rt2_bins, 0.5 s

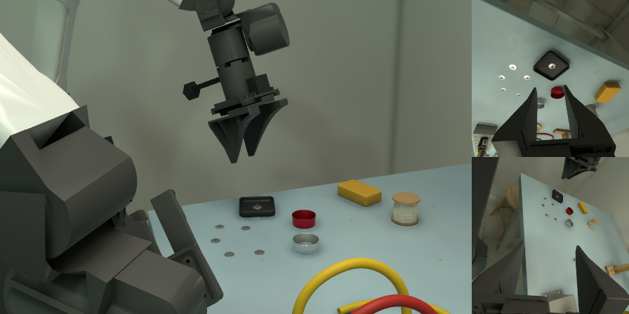R 254 -229 163, 38 80 -47, 87 -13 48, 75. L 412 147 97, 21 -28 -94, 80 60 0, 40. Camera 273 -726 414, 14 93 -34, 99 -16 -4

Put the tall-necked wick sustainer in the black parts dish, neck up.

0 128 128 128 128 128 128 0 123 132 134 128 130 129 121
